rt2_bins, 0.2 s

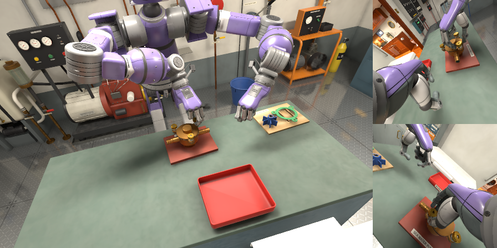R 385 50 115, -1 0 -100, 97 23 -1, 26, tips 16 26 124, 24 67 125, 6 67 125, -10 43 56. L 472 224 123, 0 0 -100, -42 91 0, 16, tips 17 -25 106, 17 -68 107, 6 -44 75, -10 -40 66. Base. Camera 952 -94 607, -74 14 -66, 28 95 -12

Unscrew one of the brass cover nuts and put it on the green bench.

0 128 128 128 129 129 42 181 127 128 128 128 128 128 128 128 128 128 127 132 128 128 128 128 128 128 213 128 128 128 128 128 128 128 128 128 128 128 128 128 128 128
